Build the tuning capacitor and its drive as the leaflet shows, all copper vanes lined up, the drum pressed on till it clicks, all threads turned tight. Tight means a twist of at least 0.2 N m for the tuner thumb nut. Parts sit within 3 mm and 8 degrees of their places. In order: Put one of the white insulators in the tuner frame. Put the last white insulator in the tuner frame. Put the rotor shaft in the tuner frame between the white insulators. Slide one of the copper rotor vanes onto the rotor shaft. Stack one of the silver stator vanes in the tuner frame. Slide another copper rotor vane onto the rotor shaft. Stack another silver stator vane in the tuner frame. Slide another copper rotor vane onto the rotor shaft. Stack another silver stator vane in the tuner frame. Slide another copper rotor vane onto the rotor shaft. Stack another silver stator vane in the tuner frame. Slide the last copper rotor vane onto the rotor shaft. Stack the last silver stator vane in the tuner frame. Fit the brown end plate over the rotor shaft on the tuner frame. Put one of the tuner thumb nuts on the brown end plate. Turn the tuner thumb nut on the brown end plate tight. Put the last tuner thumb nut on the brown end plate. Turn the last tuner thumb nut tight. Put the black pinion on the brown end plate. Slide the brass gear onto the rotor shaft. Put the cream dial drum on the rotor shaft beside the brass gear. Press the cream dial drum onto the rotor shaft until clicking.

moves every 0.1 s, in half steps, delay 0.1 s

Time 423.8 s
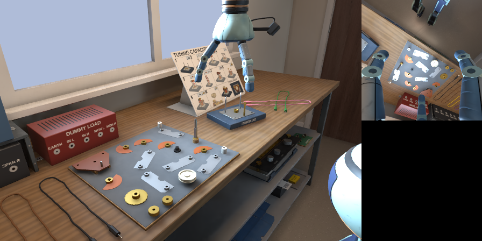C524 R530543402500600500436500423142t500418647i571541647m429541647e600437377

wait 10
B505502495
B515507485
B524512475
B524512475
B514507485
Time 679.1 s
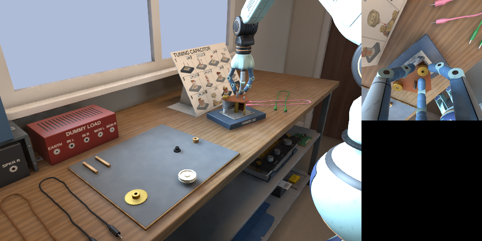C524 R560581504500600500583500445033t500475647i521512647m479512646e579468437

R500500500500392500500
R500500500500386500500
R500500500500382500500
R500500500500382500500
R500500500500384500500
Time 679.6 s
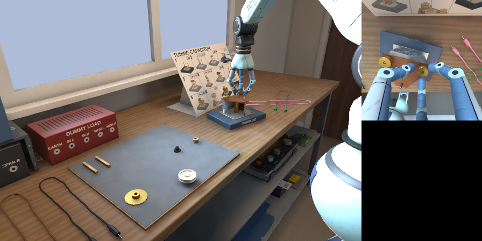C524 R560581504500600500591500541033t500475647i521512647m479512646e579468437

R502500500500382500500
R502500500498382500500
R500500500498384500500
R498500500500382500500
R500500500500382500500
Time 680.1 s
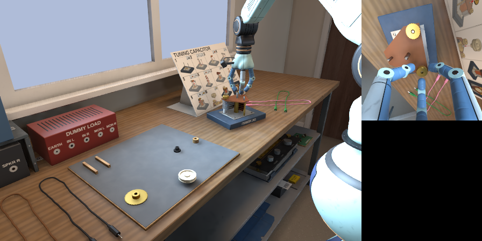C524 R560581504500600500504500600033t500475647i521512647m479512646e579468437

R500500500500382500500
R500502500500384500500
R500500500500384500500
R500500500500382500500
R500500500500382500500
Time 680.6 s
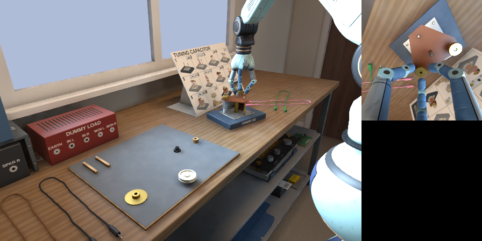C524 R560581504500600500412500548033t500475647i521512647m479512646e579468437

R500502500500384500500
R500504500500384500500
R500504500500384500500
R500504500500382500500
R500504500500382500500
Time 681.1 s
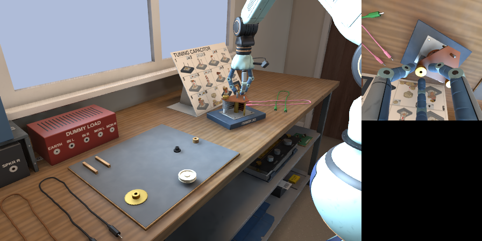C524 R560581504500600500419500442033t500475647i521512647m479512646e579468437

R500504500500384500500
R500504500500402500500
R500504500500420500500t500506500i496498500m504498500
R500502500500456500500
R500502500500486500500t500506500i496498500m504498500
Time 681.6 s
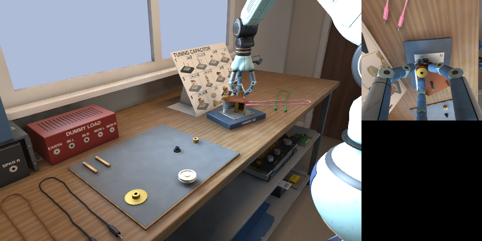C524 R560583504500600500502500400031t500476647i521512647m479512646e579469438

Rt500502500i496497500m504498500
Ri499499500m502499500
Rt500508496i491494495m508495496
Rt500516492i482489489m516491490
Rt500521489i476486484m522488485
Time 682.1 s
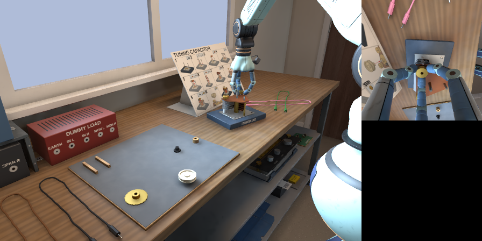C524 R560583504500600500509500400021t500481647i517510646m485509646e579469438

Rt500517491i480488488m517490489
Rt500513494i484490491m513492493
hold
hold
R500498500500532500500
R500498500500566500500
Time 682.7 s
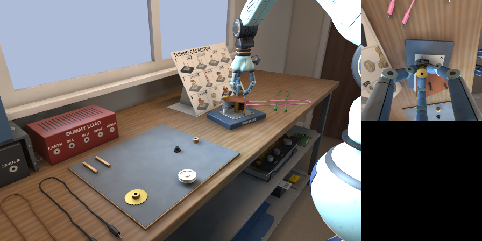C524 R560583504500600500508500400020t500482646i516510646m486508645e579469438

R500498500500590500500
R500500500500608500500t500515493i483489490m514492492
R500500500500616500500t500517492i481488488m516490490
R500498500500616500500t500518491i479486487m518489489
R500498500500618500500t500519490i478486486m520488488
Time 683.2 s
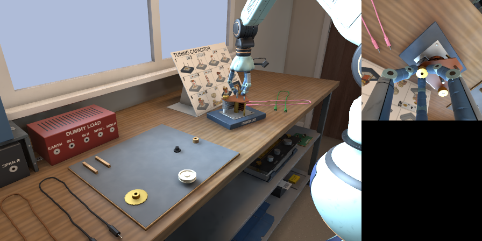C524 R560583505500600500429500429020t500482646i516510646m486508645e579469438

R500498500500616500500
R500498498500618500500m519489488
R500498498500618500500
R500498498500618500500
R500498498500616500500
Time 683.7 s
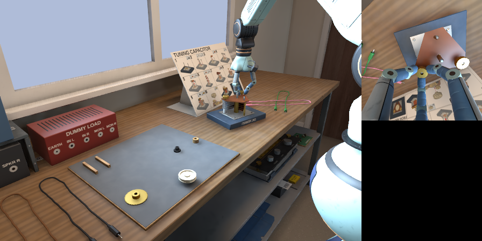C524 R561583505500600500406500533019t500482646i516510646m486508645e579469438

R500498498500620500500
R500498498500616500500
R498498498500618500500
R498498498500616500500i479485486
R498498498500618500500
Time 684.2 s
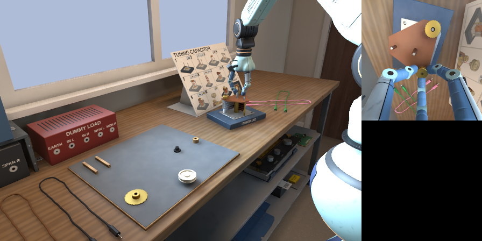C524 R561583504500600500487500599019t500482646i516510646m485508645e579469438

R498498498502618500500
R498498498502618500500
R498498498500618500500
R498498498500618500500
R498498500502618500500
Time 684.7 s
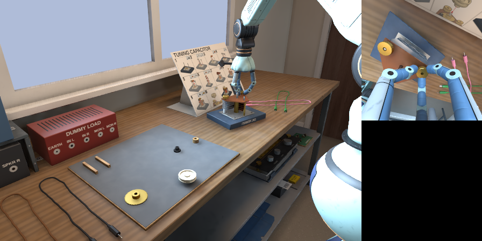C524 R561583504500600500584500555019t500482646i516510646m486508645e579469438

R498498500502616500500
R498498500500616500500
R498498500500600500500
R498498500500576500500t500514493i483488490m515491491
R498498500500542500500t500505498i494496497m505497497
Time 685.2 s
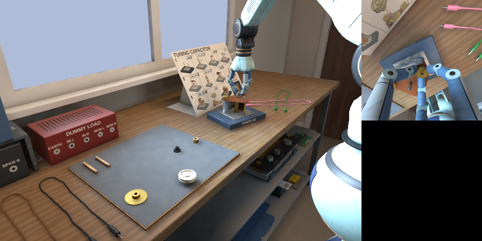C524 R560583504500600500588500453019t500482646i516510646m486508645e579469438

R500496500500516500500t500499500i501500500m499500500
Rt500497500i502501500m497501500
R500498500t500496500i503502500m496502500
hold
hold
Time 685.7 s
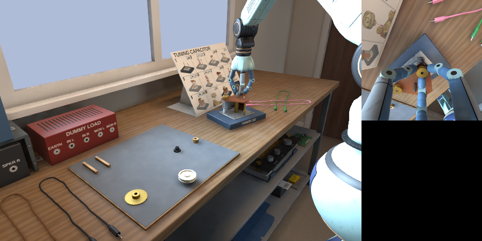C524 R560583504500600500577500437026t500479646i519511646m483510645e579469437

Rt500498500m498501501
Rm498501501
R500494500
R502488502500494500500
R502492502500468500500m499501500
R500498500500438500500
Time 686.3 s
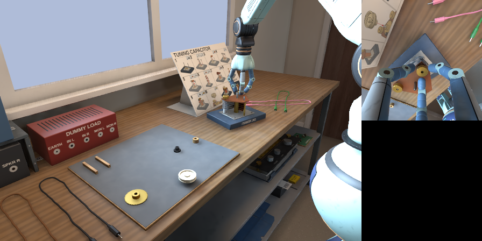C524 R560581504500600500579500438031t500476646i521512646m480512646e579468437

R498500500500410500500
R500500500500394500500
R500500500500384500500
R500500500500380500500
R500500500500382500500
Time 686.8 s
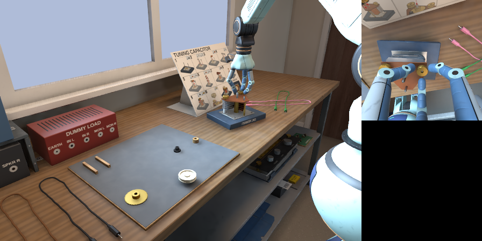C524 R560581504500600500598500518032t500476646i521513646m479513646e579468437

R500500500500384500500
R500500500500380500500i501500500
R500500500498382500500
R500500500498384500500
R500500502500384500500
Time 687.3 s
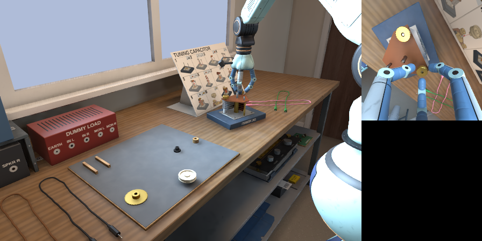C524 R560581504500600500526500597032t500476646i521512646m479513646e579468437

R500500500500380500500
R500500500500384500500
R500500500500384500500
R500500500500382500500
R500500500500382500500
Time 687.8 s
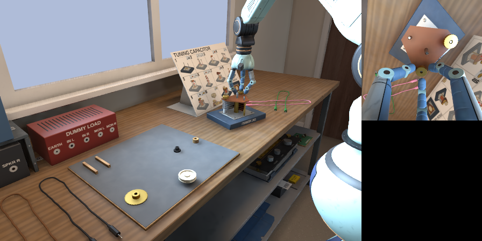C524 R560581504500600500425499566033t500476646i521512647m479513646e579468437

R500500500500380500500
R500502500500380498500
R500504500500382498500
R500504500500384500500
R500504500498380500500
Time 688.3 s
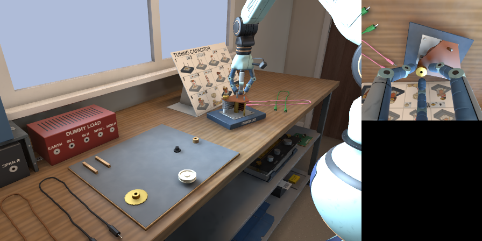C524 R560581504500600500408500462033t500476646i521512647m479513646e579468437

R500504500500380500500
R500504500500384500500
R500504500500404500500
R500504500500424500500t500505500i496498500m504497500
R500502500500456500500
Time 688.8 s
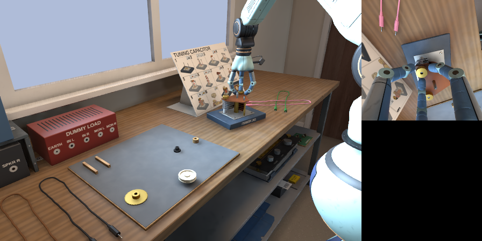C524 R560583504500600500489500401033t500476646i521512647m479513646e579469438

R500500500500486500500t500505500i496497500
Rt500505500i496497500m504497500
Rt500499500i496497500
Rt500507497i492495496m508495496
R500502498t500514493i483490490m516491490
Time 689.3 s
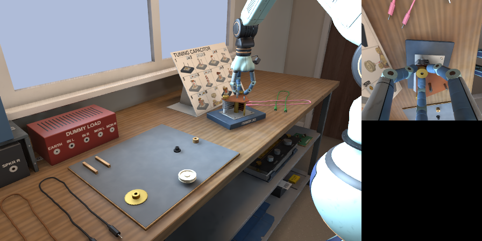C524 R560583504500600500509500400023t500481647i518510647m483509647e579469438

Rt500520489i477487484m523487484
R500500500m522488486
Rt500516492i481489488m518490489
Rt500513494i485491491m514492492
hold
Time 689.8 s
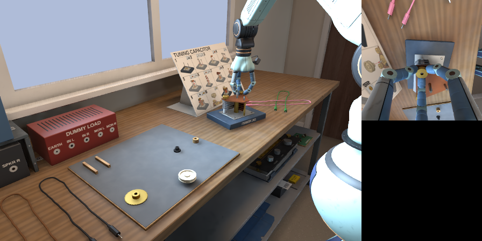C524 R560583504500600500509500400020t500482646i516510646m485508645e579469438

hold
R500498500500532500500i485490491
R500498500500566500500
R502500500500590500500
R502500500500608500500t500514493i483490490m515491491
R502498500500616500500t500516493i481489489m517489490
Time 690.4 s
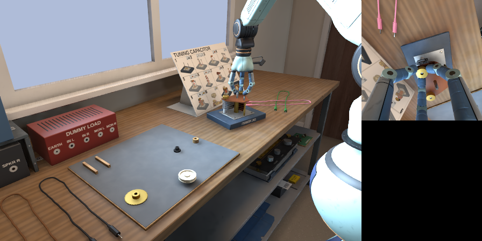C524 R560583504500600500466500406020t500482646i516509646m485509646e579469438

R500498500500618500500t500518491i479488487m519488488
R500498500500618500500i478487486m520487487
R502498500500616500500
R502498500500616500500
R502498498500618500500
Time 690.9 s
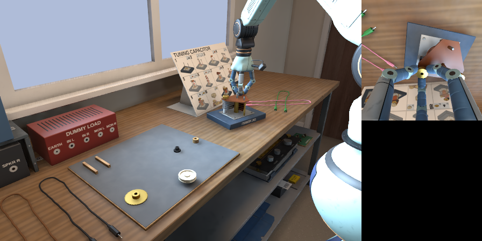C524 R561583505500600500401500488020t500482646i516510646m485509646e579469438

R500498498500620500500
R500498498500616500500
R500498498500616500500
R500498498500618500500
R500498498500618500500
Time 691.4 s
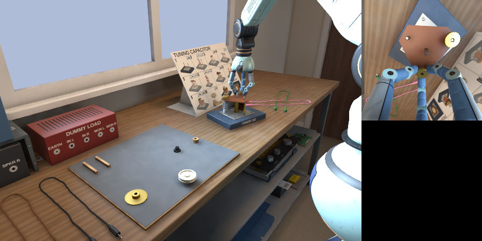C524 R561583504500600500446500584020t500482646i516510646m485508646e579469438

R500498498500618500500
R500498498502616500500
R500498498502618500500
R500498498500618500500i479485486
R500498500500618500500
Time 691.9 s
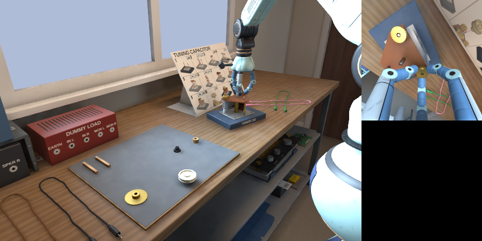C524 R561583504500600500552500585020t500483646i516510646m485509646e579469438

R500498500500616500500
R500498500502620500500
R500498500502618500500
R500498500500616500500
R500498500500600500500
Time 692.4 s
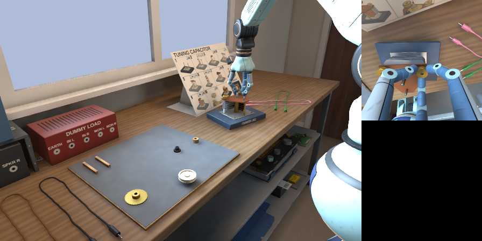C524 R561583504500600500600500491019t500482646i516509646m485508645e579469438

R500498500500578500500t500514493i483489490m515490491
R500496500500544500500t500505498i494496497m506497497
Rt500499500i501500500m499501500
Rt500497500i503502500m497502500
Rt500496500i503502500m497502500
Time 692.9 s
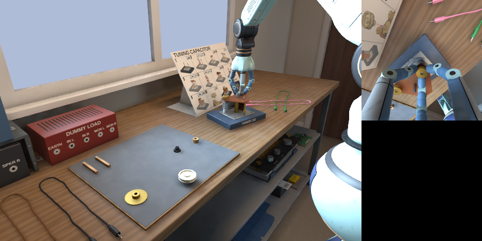C524 R561583504500600500577500437022t500481647i517510646m484509646e579469438

hold
Rm498501500
Rt500499500i501501500m498501500
R500498500t500499500
R500494500t500499500m498501501
R502490500500496500500
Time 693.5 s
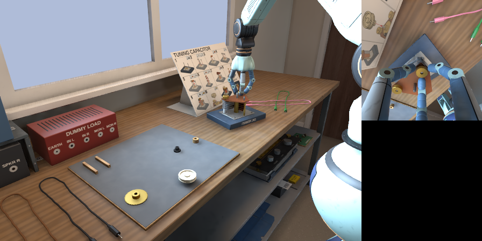C524 R561583504500600500578500437030t500477647i520512646m480512646e579469437

R502492500500470500500
R500496502500438500500
R498500502500410500500
R500500500500394500500
R500500500500382500500
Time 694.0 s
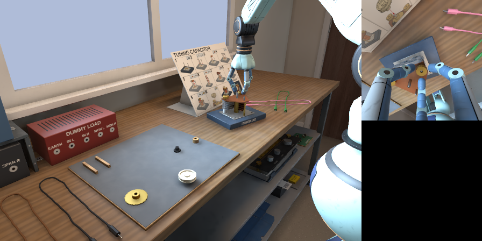C524 R561581504500600500597500474032t500476647i521512646m479512647e579468437

R500500500500382500500
R500500500500382500500
R500500500500382500500
R500500500500384500500
R500500500498384500500
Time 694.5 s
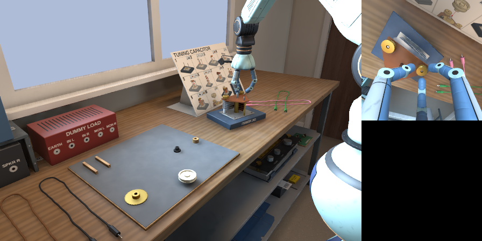C524 R561581504500600500566500575032t500476647i521512646m479512647e579468437

R500500500498382500500
R500500500500384500500
R500500500500384500500
R500500500500382500500
R500500500500382500500
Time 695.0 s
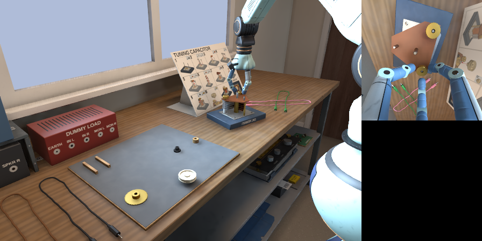C524 R561581504500600500463500593032t500476647i521512646m479512647e579468437

R500500500500384500500
R500500500500384500500
R500500500500382500500
R500504500500384500500
R500508500500386500500
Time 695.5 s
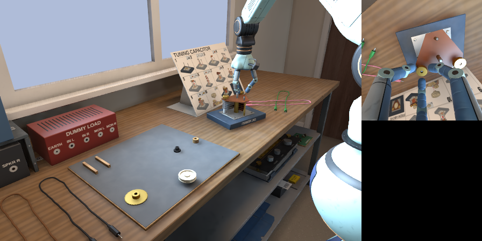C524 R561581504500600500400500508032t500476647i521512646m479512647e579468437

R500508500500402500500
R500506500500422498500t500505500i497498500m505497500
R500504500500456498500
R500502500500486500500t500505500i497498500
Rt500505500i496498500m504497500
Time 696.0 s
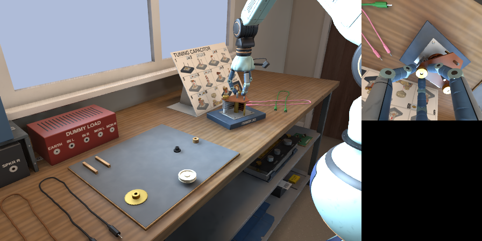C524 R561583504500600500425500434026t500479647i519511646m482511647e579469438

Rt500500499m501500500
Rt500501499i500500501m502499499
Rt500508496i492495495m511493494
Rt500516493i483490490m520488488
Rt500520490i477487485m525485484
Rt500517492i481489489m522488487
Rt500513494i485491491m518490490
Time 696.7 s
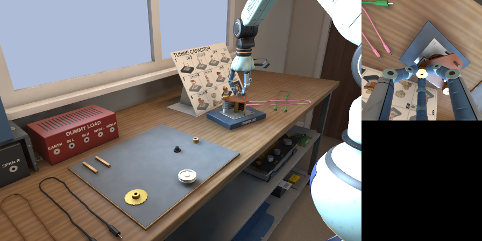C524 R561583504500600500425500434020t500483646i516509646m484509646e579469438

hold
hold
R500500498500530500500
R500500498500564500500
R500500498500590500500t500514494i483492491
R500500498500608500500t500516492i481491489m521487487
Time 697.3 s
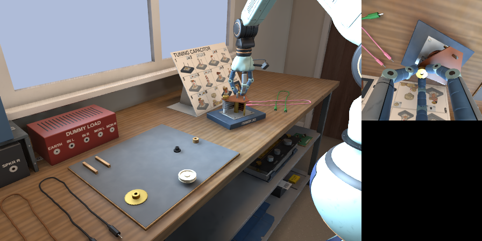C524 R561583504500600500408500461020t500482646i516508646m484509646e579469438

R500500498500612500500t500518491i479489487m523486485
R500500498500612500500i478488486m524486484
R500500498500616500500
R500500498500616500500
R500500498500614500500
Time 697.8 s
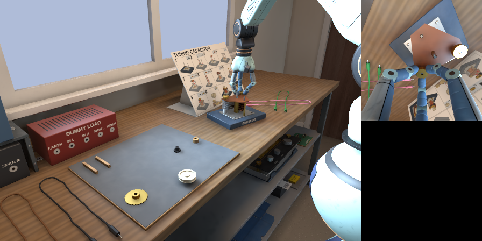C524 R561583504500600500422500562019t500483646i516509646m484509646e579469438

R500500498500616502500
R500500500500616502500
R500500500500614500500
R498500500500614500500
R498500500500614500500i477489486m523484485
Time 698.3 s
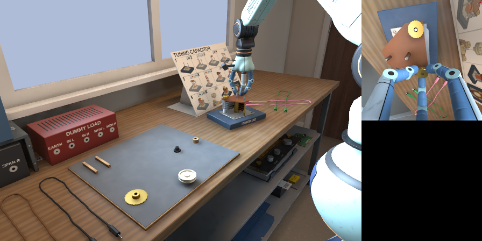C524 R561583504500600500519500598019t500483646i516508646m485510646e579469438

R500500500500616500500
R500500500500618500500
R500500500500616500500
R500500500502614500500
R500500498502614498500
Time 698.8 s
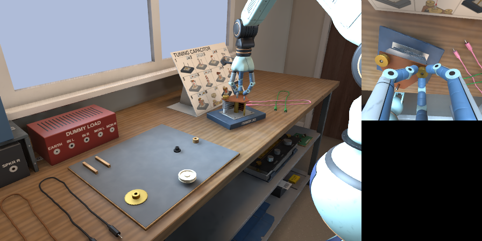C524 R560583504500600500596501527019t500483646i516509646m484509646e579469438

R500500498500610500500
R500500500500596500500
R500498500500574500500t500514493i482492490m518489489
R500498498500544500500t500505498i494497497m506496497
Rt500499500i501500500m499500500
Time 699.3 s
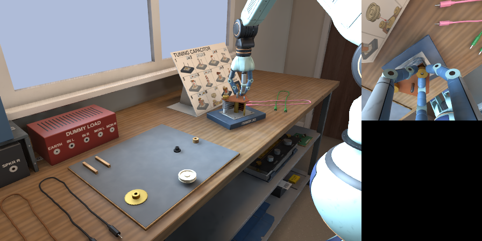C524 R560583504500600500583500444020t500483646i516509646m485509646e579469438

Rt500497500i502502500m497501500
R500498500t500496500i503503500m496502500
hold
hold
Rt500498500m498501500
Rt500498500
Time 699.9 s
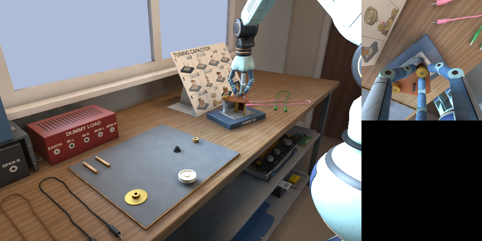C524 R560583504500600500582500442030t500478646i521512646m480512647e579469438

R500494500
R502490500500496500500
R502492500500470500500
R500496500500438500500
R500500500500410500500
R500500500500394500500
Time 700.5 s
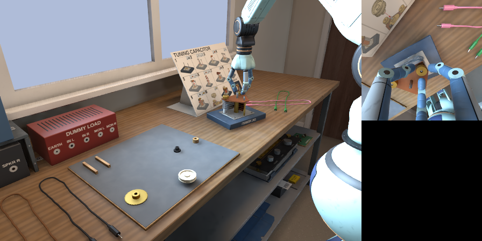C524 R561581504500600500593500463032t500476646i521512646m479512647e579468437

R500500500500388500500
R500500500500386500500
R500500500500382500500
R500500500500382500500
R500500500500384500500
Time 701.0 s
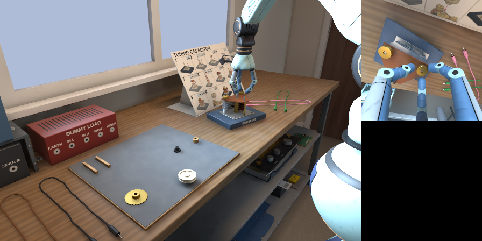C524 R561581504500600500577500563032t500476646i521512646m479512647e579468437

R500500500498384500500
R500500500498384500500
R500500500500386500500
R500500500500382500500
R500500500500382500500
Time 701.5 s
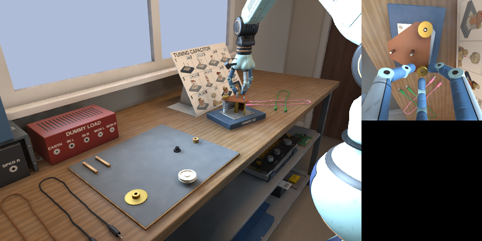C524 R561581504500600500479500598032t500476646i521512646m479512647e579468437

R500500500500382500500
R500500500500384500500
R500500500500386500500
R500500500500386500500
R500502500500384500500
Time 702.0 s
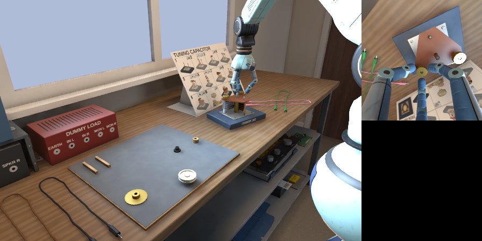C524 R561581504500600500403500525032t500476646i521512646m479512647e579468437

R500504500500386500500
R500504500500384500500
R500504500500386500500
R500504500500384500500
R500504500500386500500
